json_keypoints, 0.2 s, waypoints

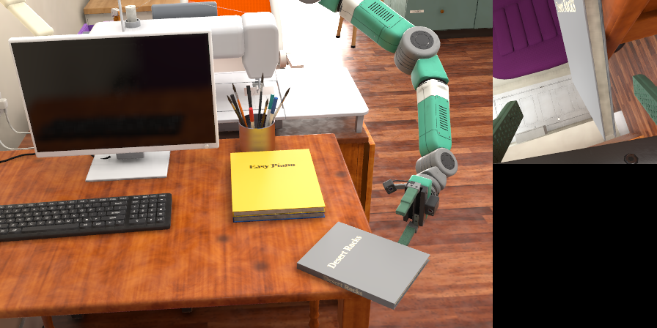R 679 98 807, 79 -57 -22, -19 11 -98, 110. Base. Camera 1714 -252 1582, -87 2 -50, 4 100 -4
{"arm": {"points": [584.4, 166.7, 833.5, 691.6, 90.8, 870.6, 666.8, 105.2, 743.8]}, "base": [0.0, 0.0, 0.000]}

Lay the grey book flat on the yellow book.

{"arm": {"points": [586.2, 169.9, 828.6, 690.2, 90.7, 867.6, 669.4, 107.4, 740.4]}, "base": [-0.3, 0.0, 0.000]}
